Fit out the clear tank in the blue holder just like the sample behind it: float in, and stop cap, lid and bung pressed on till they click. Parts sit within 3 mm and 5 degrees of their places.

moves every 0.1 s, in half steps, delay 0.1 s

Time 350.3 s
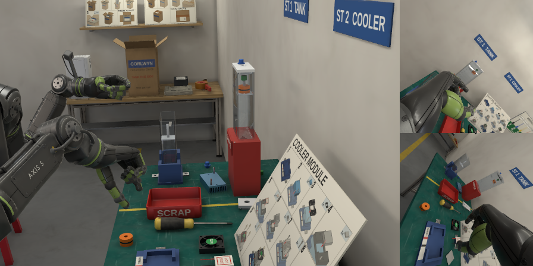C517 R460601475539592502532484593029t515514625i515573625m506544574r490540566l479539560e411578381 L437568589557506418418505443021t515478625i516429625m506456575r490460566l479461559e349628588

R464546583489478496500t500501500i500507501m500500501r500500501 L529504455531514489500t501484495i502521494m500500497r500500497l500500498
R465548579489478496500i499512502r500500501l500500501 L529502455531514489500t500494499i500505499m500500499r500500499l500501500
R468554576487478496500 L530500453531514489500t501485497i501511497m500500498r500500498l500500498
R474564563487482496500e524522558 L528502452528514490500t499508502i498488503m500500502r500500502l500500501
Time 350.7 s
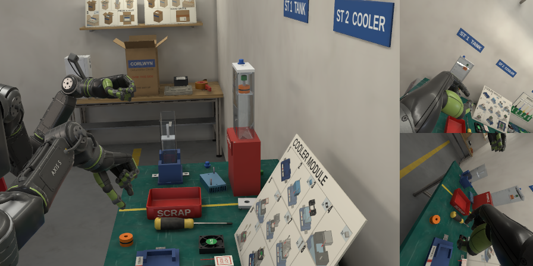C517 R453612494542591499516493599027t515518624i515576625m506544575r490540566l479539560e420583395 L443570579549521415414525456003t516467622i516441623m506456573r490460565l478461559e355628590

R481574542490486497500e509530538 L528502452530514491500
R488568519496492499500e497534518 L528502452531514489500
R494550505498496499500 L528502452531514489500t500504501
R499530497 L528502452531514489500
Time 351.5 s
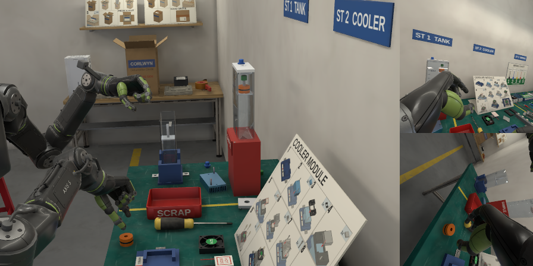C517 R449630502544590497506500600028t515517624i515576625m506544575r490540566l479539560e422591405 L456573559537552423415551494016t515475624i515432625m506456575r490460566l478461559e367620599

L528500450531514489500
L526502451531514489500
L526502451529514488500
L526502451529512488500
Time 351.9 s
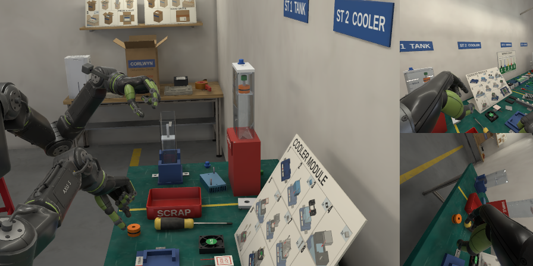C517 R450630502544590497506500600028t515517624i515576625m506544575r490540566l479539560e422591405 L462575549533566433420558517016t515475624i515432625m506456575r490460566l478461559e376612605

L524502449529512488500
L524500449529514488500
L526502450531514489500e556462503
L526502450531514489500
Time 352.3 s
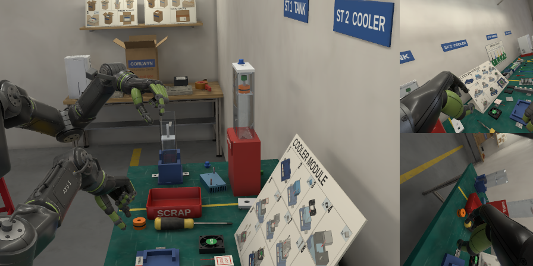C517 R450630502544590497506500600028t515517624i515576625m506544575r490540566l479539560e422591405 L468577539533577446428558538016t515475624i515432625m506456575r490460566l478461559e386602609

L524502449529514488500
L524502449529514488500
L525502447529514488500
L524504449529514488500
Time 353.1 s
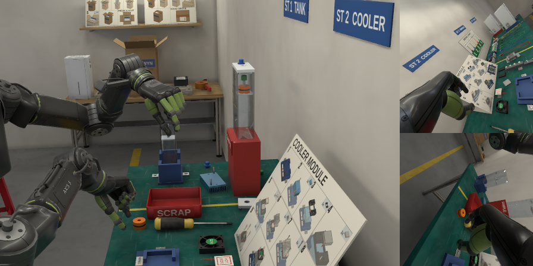C517 R450630502544590497506500600028t515517624i515576625m506544575r490540566l479539560e422591405 L480580519539589477449542575016t515475624i515432625m506456575r490460566l478461559e414594597

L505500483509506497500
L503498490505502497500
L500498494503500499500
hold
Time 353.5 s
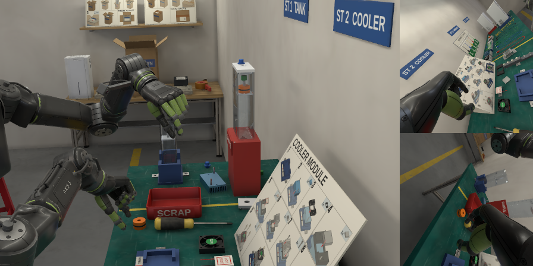C517 R450630502544590497506500600028t515517624i515576625m506544575r490540566l479539560e422591405 L482581516541589482453538579016t515475624i515432625m506456575r490460566l478461559e418593593

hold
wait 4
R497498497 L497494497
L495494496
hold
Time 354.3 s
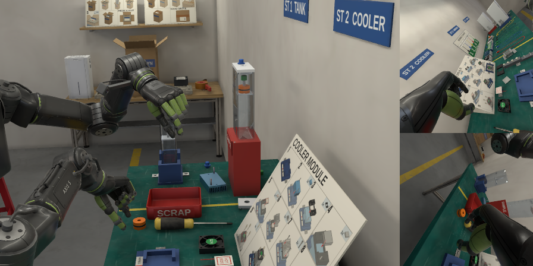C517 R449630502544590497506500600028t515517624i515576625m506544575r490540566l479539560e422591405 L482580516541589482452538579016t515475624i515432625m506456575r490460566l478461559e419593593

hold
hold
R503484524
R507474550
R511482573
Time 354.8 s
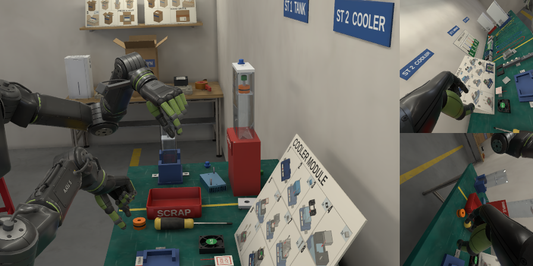C517 R450629504544590497506500600028t515517624i515576625m506544575r490540566l479539560e423591407 L481580515541589482452538579016t515475624i515432625m506456575r490460566l478461559e419593593

R512498581
R509510566
R506514542
R502510520
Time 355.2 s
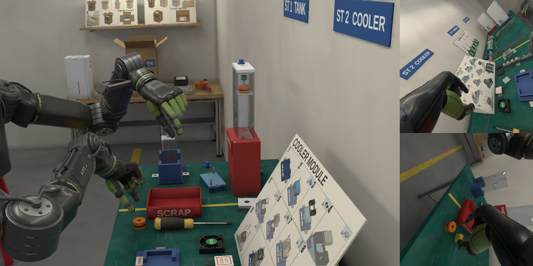C517 R453628520543590497506501600028t515517624i515576625m506544575r490540566l479539560e427590423 L481580516541589482452538579016t515475624i515432625m506456575r490460566l478461559e419592593

R498504506
R498500499
hold
hold
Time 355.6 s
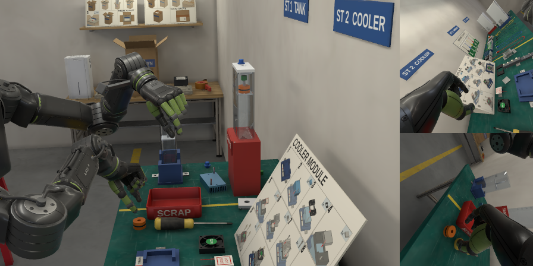C517 R453630523544590497506500600028t515517624i515576625m506544575r490540566l479539560e427592426 L481580515541589482452538579016t515475624i515432625m506456575r490460566l478461559e419592593

R499518497
R501538496
R502542494502502501500
R501536496 L499498497
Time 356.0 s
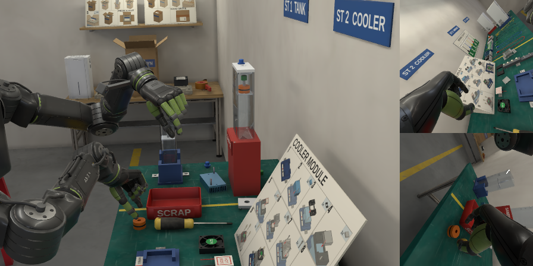C517 R454636523544590497506500600028t515517624i515576625m506544575r490540566l479539560e426594425 L481580516541589482452538579016t515475624i515432625m506456575r490460566l478461559e419592593

R499530497
R498522499
R499514497
hold
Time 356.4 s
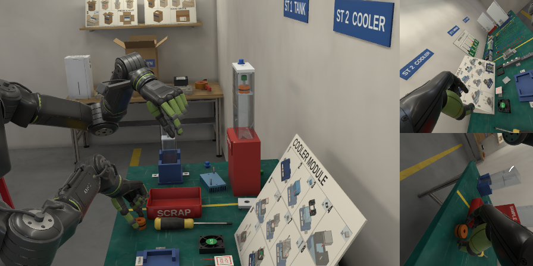C517 R454642523543590498507500600028t515517624i515576625m506544575r490540566l479539560e425598425 L481580515541589482452538579016t515475624i515432625m506456575r490460566l478461559e419593593

hold
R498498499
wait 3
Rt500506500i500495500
hold
Ri500495500
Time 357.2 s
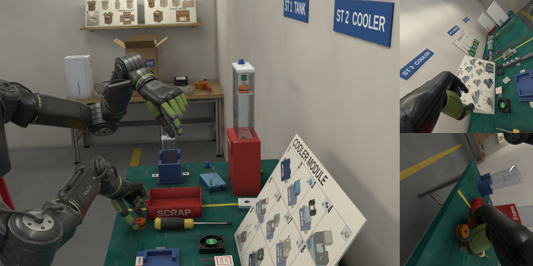C517 R454643523543590498507500600026t515518624i515576625m506544575r490540566l479539560e424599425 L481580515541589482452538579016t515475624i515432625m506456575r490460566l478461559e419593593

Rt500504500i500495500
Rt500504500i500495500
Ri500495500
Rt500501499i500497499m500500499
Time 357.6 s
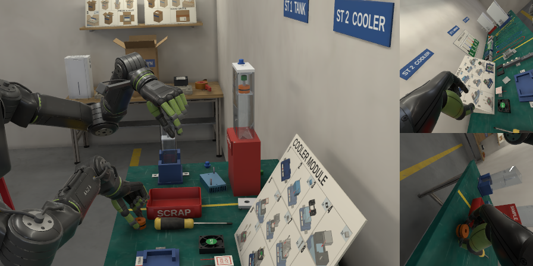C517 R454643523543590498507500600018t515524624i515570626m506544575r490540566l479539560e424599425 L481580515541589482452538579016t515475624i515432625m506456575r490460566l478461559e419593593

Rt500505499i501493498m500500498r500500498l500500498
Rt500510497i501490497m500500497r500500497l501500497
Rt501512498i501490498m500500497r500500497
Rm500500497r500500497l501501497
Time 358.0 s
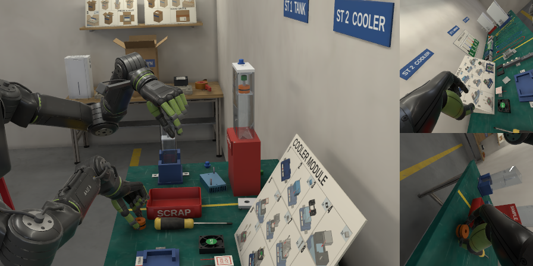C517 R454643523543590498507500600017t515524624i516568625m506544573r490540564l479539558e424599425 L482580515541589482452538579016t515475624i515432625m506456575r490460566l478461559e419593593

Ri501490498m500500497r500500497
Ri501489497m500500497r500500497l500500498
Rt500509498m500500497r500500497l500500498
hold
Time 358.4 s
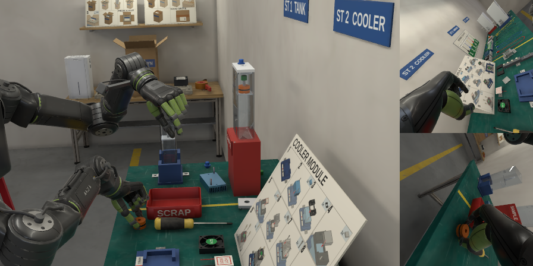C517 R454643523543590498507500600015t516526624i515568625m507544569r490540561l479540555e424599425 L481580515541589482452538579016t515475624i515432625m506456575r490460566l478461559e419593593

R498482499t500510498m500500497r500501497l500501498e506486500
R498458499e513474500
R497432495502502501500m500500497l500501498e516464497
R497412491502504501500
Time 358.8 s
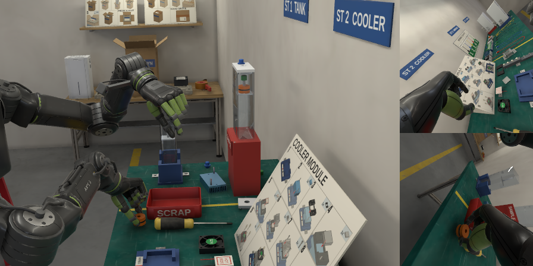C517 R454639523543590498507499600016t516525624i515568625m507544566r490540558l479540553e426596425 L482580515541589482452538579016t515475624i515432625m506456575r490460566l478461559e419593593

R494404479504506501500m500501498r499501499l500501499
R489408461506508502500
R488422439508512502500
R482436423510514503500r500502499
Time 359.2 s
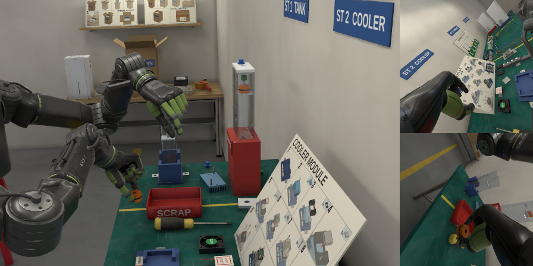C517 R453619518543590499511496599016t516525624i515568625m507545563r490541557l478542551e428587420 L482580516541589482452538579016t515475624i515432625m506456575r490460566l478461559e419593593

R481448412510516503500
R483456409510516503500
R487458408509516505500
R494458406509516505500
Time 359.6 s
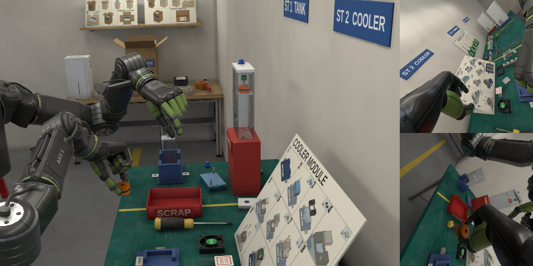C517 R449607500541591501523489597016t516525624i515568625m507545563r490543556l478542551e424584403 L481580515541589482452538579016t515475624i515432625m506456575r490460566l478461559e419593593

R507460406511516504500
R517462407512518502500
R526462410513520500500e444480426
R536462413513520500500
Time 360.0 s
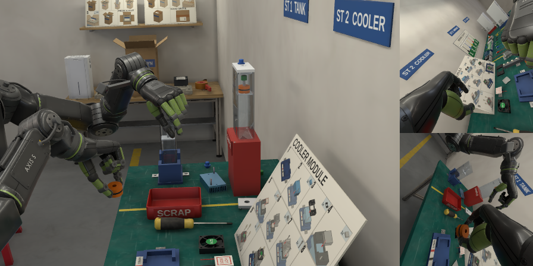C517 R450598480540592504535481592016t516525624i515568625m507545563r490543556l478542551e413582384 L481580515541589482452538579016t515475624i515432625m506456575r490460566l478461559e419593593

R545462416513518500500t499511498
R550466419513518500500
R554468421511520499500
R554468421511520497500
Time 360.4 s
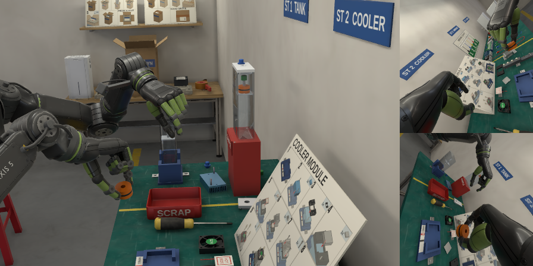C517 R459590461541591507548472583016t515525624i515568625m507545563r490543556l478542551e401578372 L481580515541589482452538579016t515475624i515432625m506456575r490460566l478461559e419593593

R551468424511518497500
R547470431511516499500
R538474445509512499500
R527482462505510497500
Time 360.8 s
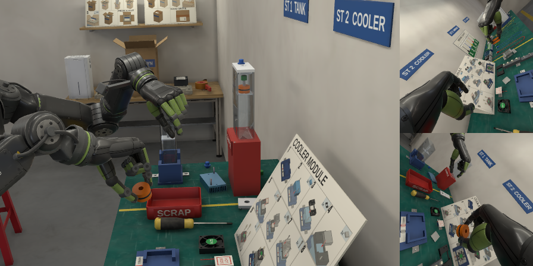C517 R471584444543590510558465573016t515525624i515568625m507545563r490543556l478542551e394576366 L481580515541589482452538579016t515475624i515432625m506456575r490460566l478461559e419593593

R513490479503506499500
hold
hold
hold
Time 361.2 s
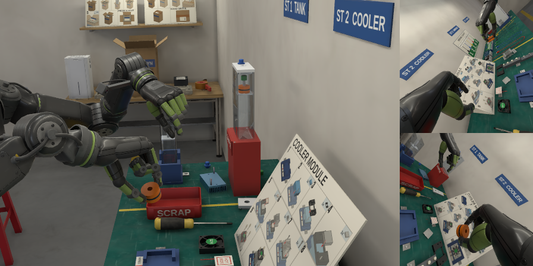C517 R475581438544589510561462570016t515525624i515568625m507545563r490543556l478542551e392576365 L481580515541589482452538579016t515475624i515432625m506456575r490460566l478461559e419593593

hold
hold
R497498503
hold
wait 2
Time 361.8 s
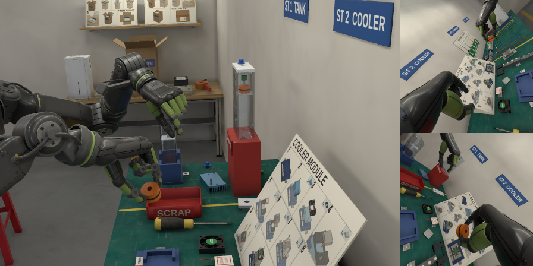C517 R475581439544589510561462570016t515525624i515568625m507545563r490543556l478542551e393576366 L481580515541589482452538579016t515475624i515432625m506456575r490460566l478461559e419593593

B501503502
B502510508
B504521517
B507532527
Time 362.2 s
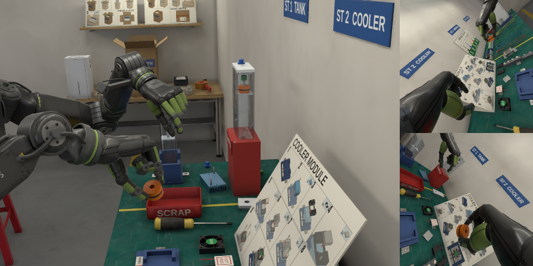C517 R476581442544589511560462570016t515525624i515568625m507545563r490543556l478542551e394576368 L482580519541590483451537579016t515475624i515432625m506456575r490460566l478461559e418593595

B509542535
B510550540
R499498504 B511556544
B511560548
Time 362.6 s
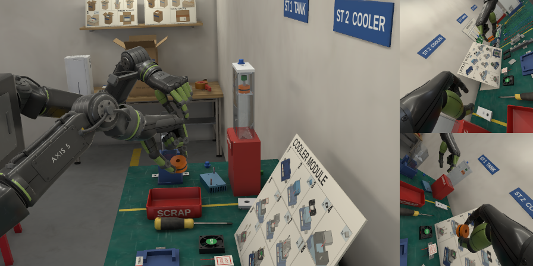C517 R487582478542589516552462577016t515525624i515568625m507545563r490543556l478542551e412576391 L483580555543590487442538573016t515475624i515432625m506456575r490460566l478461559e412593619

B511561550
B511561550
B511558547
B510554544
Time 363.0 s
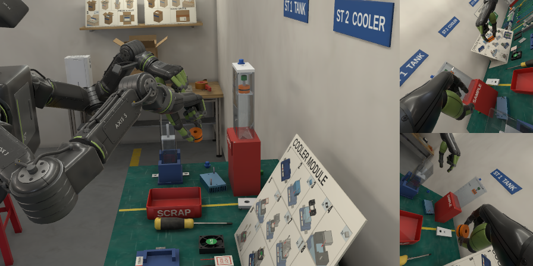C517 R493581526539589522539462584016t515525624i515568625m507545563r490543556l478542551e432576428 L478580601544589494432538563016t515475624i515432625m506456575r490460566l478461559e399593654

B509547538
B508539531
B506529523
B504518515
